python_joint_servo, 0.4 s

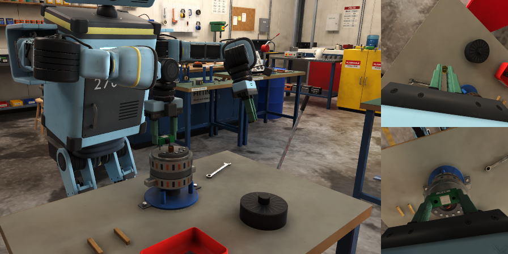R joints 105 19 -98 112 -92 83 -79, 368 -30 185, 1 0 -100, 14 99 0, 57. L joints 103 51 -90 111 -110 78 80, 516 233 230, 37 -2 -93, 26 -96 13, 12. Torso joints 489. Base. Camera 1069 -671 485, -65 71 -27, 73 68 1
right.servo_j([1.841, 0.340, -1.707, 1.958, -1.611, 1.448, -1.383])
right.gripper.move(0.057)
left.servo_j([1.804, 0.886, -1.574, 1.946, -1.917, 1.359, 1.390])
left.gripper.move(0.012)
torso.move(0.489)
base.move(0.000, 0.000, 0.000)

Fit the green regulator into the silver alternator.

right.servo_j([1.822, 0.339, -1.723, 1.955, -1.636, 1.433, -1.382])
right.gripper.move(0.047)
left.gripper.move(0.000)
